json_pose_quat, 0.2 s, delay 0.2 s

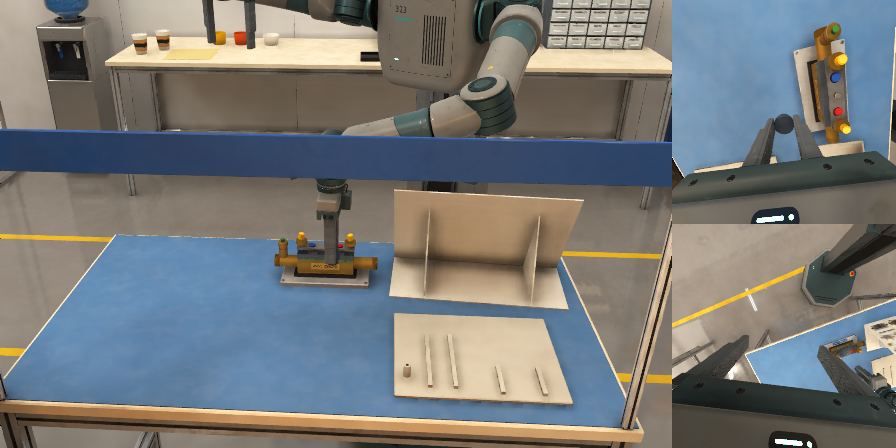R 385 -436 518, 0 0 -100, 0 100 0, 128. L 621 44 125, 0 0 -100, -90 -43 -1, 34. Base. Camera 1743 803 889, -74 -49 -45, -55 83 0
{"right": {"position": [0.385, -0.436, 0.518], "rotation": [0.001, 0.000, -1.000, 0.000], "gripper": 0.128}, "left": {"position": [0.621, 0.044, 0.125], "rotation": [0.003, -0.847, 0.532, -0.001], "gripper": 0.034}, "base": [0.000, 0.000, 0.000]}

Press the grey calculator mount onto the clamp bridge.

{"right": {"rotation": [0.000, 0.000, -1.000, 0.000]}, "left": {"position": [0.549, -0.021, 0.131], "rotation": [0.001, -0.862, 0.507, -0.002], "gripper": 0.025}}
